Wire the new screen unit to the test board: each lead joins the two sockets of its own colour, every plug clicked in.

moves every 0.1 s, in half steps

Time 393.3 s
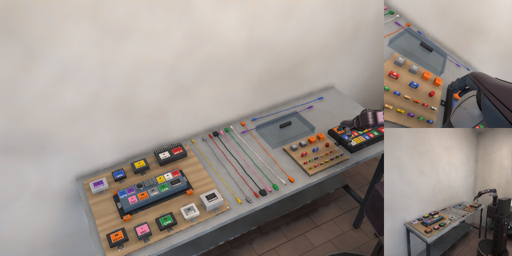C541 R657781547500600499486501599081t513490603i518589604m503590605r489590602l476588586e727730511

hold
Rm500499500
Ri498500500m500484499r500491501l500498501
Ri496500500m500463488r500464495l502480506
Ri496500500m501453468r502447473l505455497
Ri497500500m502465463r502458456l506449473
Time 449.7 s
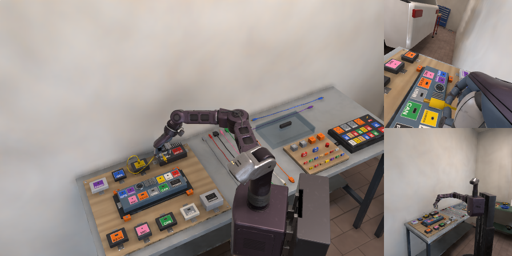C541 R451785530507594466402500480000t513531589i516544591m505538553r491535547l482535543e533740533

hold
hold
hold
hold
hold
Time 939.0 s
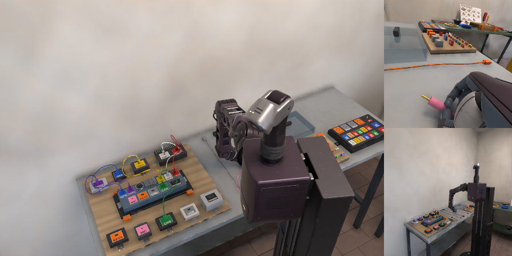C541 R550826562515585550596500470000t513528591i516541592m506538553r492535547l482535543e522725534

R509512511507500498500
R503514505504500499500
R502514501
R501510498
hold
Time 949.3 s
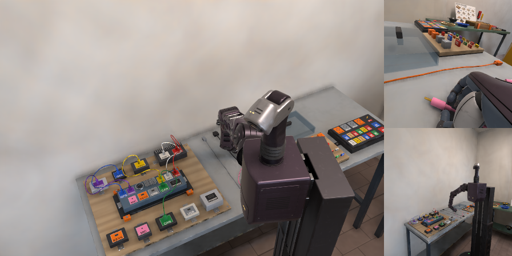C541 R557828573519586547592500462008t514525590i515554592m505536562r492534555l482533550e525733531

Rt500504500i500495500
hold
hold
Ri501495500
hold
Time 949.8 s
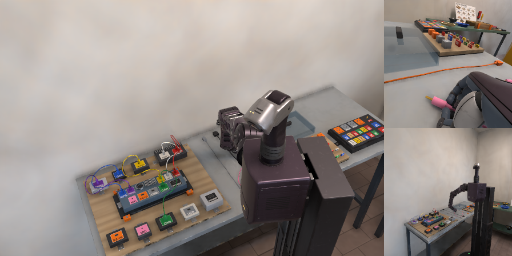C541 R557828574519586547593500462001t515529590i515548592m505536562r492534555l482533550e525733531

Rt500502500i501495500
Rt500501500i500498499
Rt501506497i501493496m500500498r500500498l500500499
Rt501511495i502489494m500500497l501500498
Rt501512494i502489493r500500497
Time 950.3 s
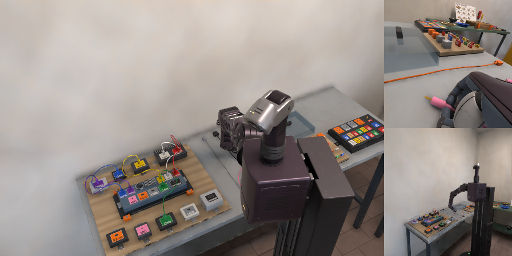C541 R557828574519586547593500462000t515529590i515547592m505536560r492534553l482533548e525733531

Rm500500497l501500498
Ri502489493r500500498l500500498
Rm500500497r500500498l500500498
hold
Ri501490495m500500497r500500498l500500498
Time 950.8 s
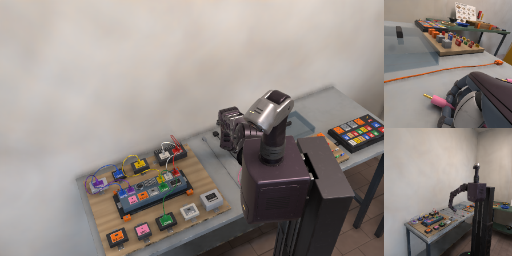C541 R557828574519586547593500462000t515531589i517545590m505536556r492534551l482533546e525733531

hold
R499494497m500500498r500500498l500501498
R499470497
R495442496500502500500t501508496i501492495m500501499r500501498
R488424486499508504500t501505498i501495497m500501499l500501499
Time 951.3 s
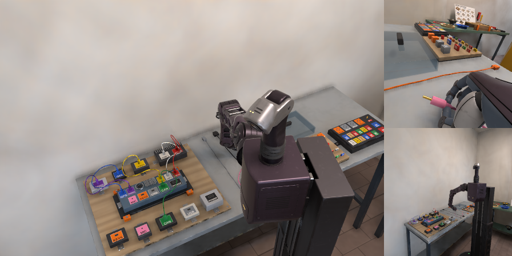C541 R556821573520586547592500461000t514531589i519545591m505537553r492534548l482534543e525726534

R481416475498514508500t501504499i499496498m500501499
R474410469496516511500t502505498i497495497r499501499
R471410467496516511500t502507497i500493496
R469408467496518513500t502509495i502492495r499501500
R471410467496518511500t502510495i502491495r500501500
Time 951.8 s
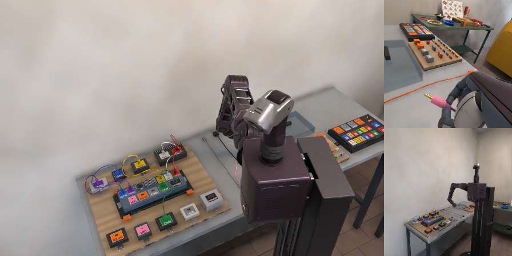C541 R550799566517589542586508449000t514530590i516545591m505538553r491536547l482535543e532700540

R471408467496518511500t502511494i502490494e551414498
R469410467496518511500
R471410467496518513500t502512494
R471410467496520513500i502489493
R471410467494518511500
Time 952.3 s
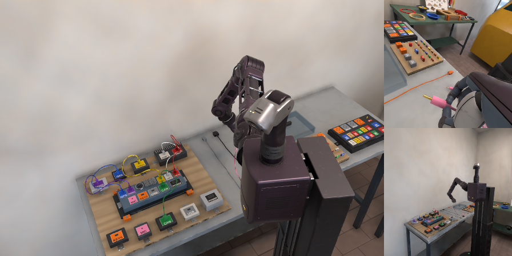C541 R542777558514592537576515437000t514531590i516545591m505538553r492536547l482535543e544680537

R469412467494518511500
R469410467496520513500
R466414468495522515500e524436470
R465416472494526517500e509432467
R460420474492528518500e510442470
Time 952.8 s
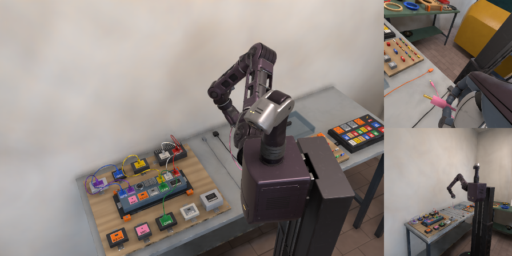C541 R535758551509594532563520425000t514531590i516545591m505538553r492536547l482535543e552664530

R456422480493530521500e516452469
R457424482493532523500e516456469
R457428482493534523500e517464472
R456428481493534523500e525474474
R456428481493534523500e529482476
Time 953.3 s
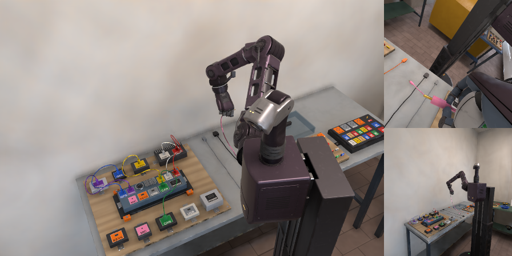C541 R523737546498597525533524409000t514531590i516545591m505538553r492536547l482535543e556654523

R457428482493534523500e528484478
R456428481492534525500e534492479
R456426480492534525500e535496482
R456428480492534525500e531496481
R456426480493534523500e527494481
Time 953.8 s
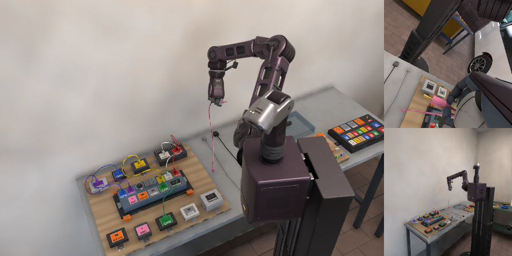C541 R512719542485597522501522402000t514531590i516545591m505538553r492536547l482535543e564652518

R456428480493534523500e533506488
R456430480492534525500e539522496
R456430480492534525500e540530500
R454430479493534523500e532532504
R447434475493532523500e522530509
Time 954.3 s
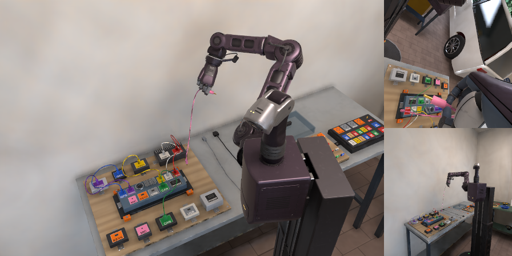C541 R501701537473594522469513406000t514531590i516545591m505538553r492536547l482535543e572656516

R441440468493528521500e512530514
R434452462494524519500e498528520
R427464458495520515500e486526525
R424474455496516511500e473524531
R422480454497514510500e464522535
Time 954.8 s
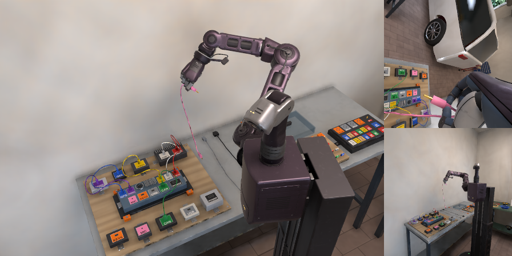C541 R486692529466591524453505412000t514531590i516545591m505538553r492536547l482535543e571662521

R422484454497512510500e455520536
R421486451497510510500e449518534
R421486451497510510500e445508528
R423486452497512510500
R423486452498512508500
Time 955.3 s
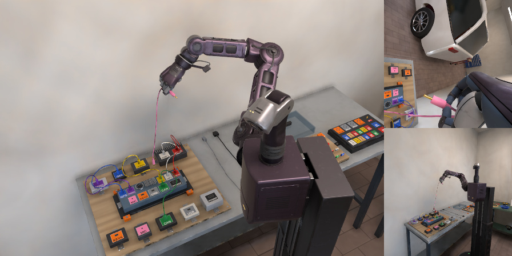C541 R465688518462589525443499418000t514531590i516545591m505538553r492536547l482535543e558664528

R423486452498510508500
R423486452497510510500e442462492
R424486455497510510500e444456484
R432488457499510508500
R444490465500508506500
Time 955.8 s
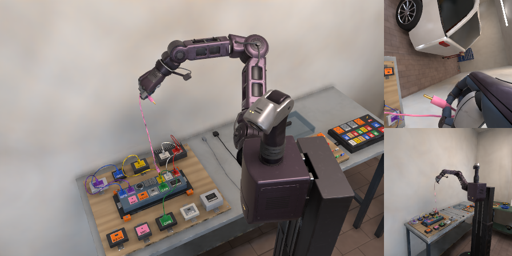C541 R447684507459587527436494423000t514531590i516545591m505538553r492536547l482535543e544654526

R465494478
hold
R501500498499500502500t502509496i502491495
Rt501505498i501495498
hold
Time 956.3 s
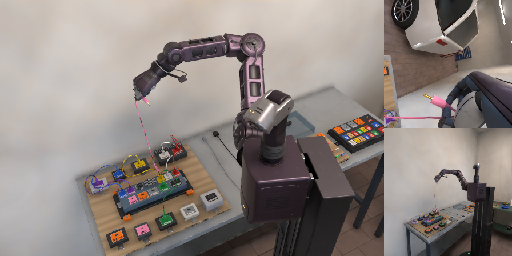C541 R444684506458586528436493424000t514531590i516545592m505538553r492536547l482535543e540652524

hold
hold
hold
hold
hold
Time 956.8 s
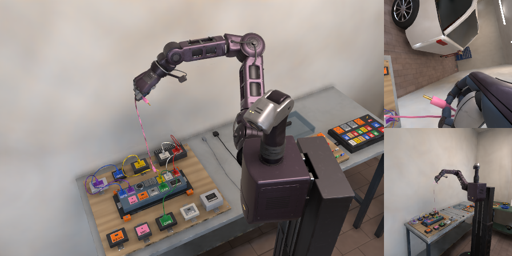C541 R444684506458586528436493424000t514531590i516545592m505538553r492536547l482535543e540652524

hold
hold
B503500500
B512500500
B525499500
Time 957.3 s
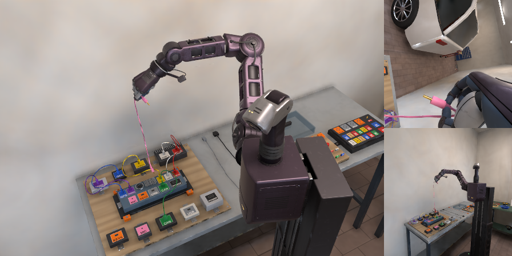C541 R442683506458586528436493424000t514531590i516545592m505538553r492536547l482535543e538652524

B538498500
B549498501
B556498501
B558498501
R501500496 B557498500
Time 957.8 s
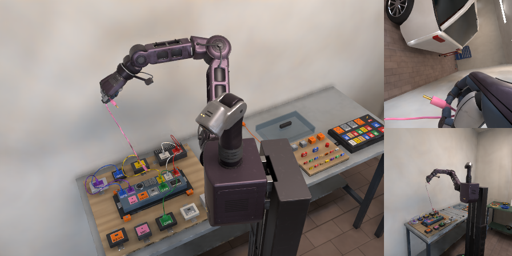C541 R415684505458586528436493424000t514531590i516545592m505538553r492536547l482535543e512652524

B551498500
B544498500
B533499501
B519499501
hold
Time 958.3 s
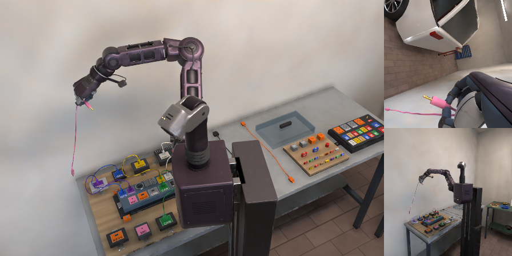C541 R393684504458587527436493423000t514531590i516545592m505538553r492536547l482535543e491652523

hold
hold
hold
hold
hold
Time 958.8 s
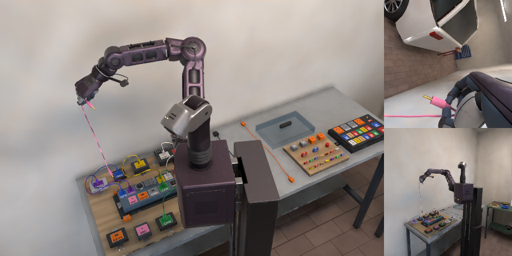C541 R394684504458586527436493423000t514531590i516545592m505538553r492536547l482535543e491652523

hold
hold
hold
hold
hold
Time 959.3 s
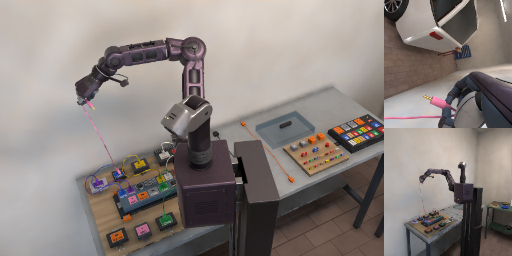C541 R394684504458586527436493423000t514531590i516545592m505538553r492536547l482535543e491652523

hold
hold
hold
hold
hold
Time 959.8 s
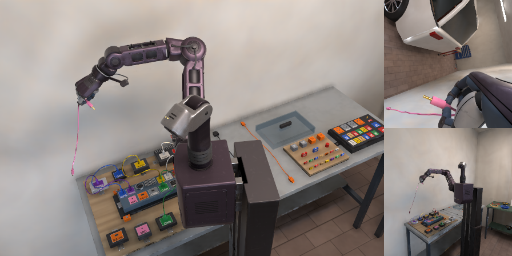C541 R394684504458586527436493423000t514531590i516545592m505538553r492536547l482535543e491652523

B502501500
B506502500
B508502500
hold
hold
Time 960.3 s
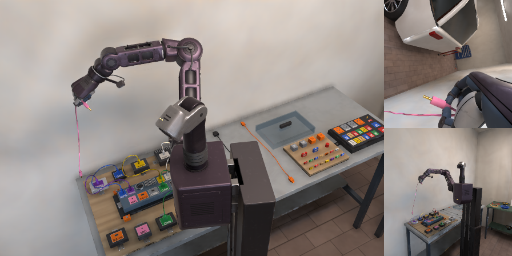C541 R391684503458586528436493423000t514531590i516545592m505538553r492536547l482535543e489652522

hold
hold
hold
hold
hold
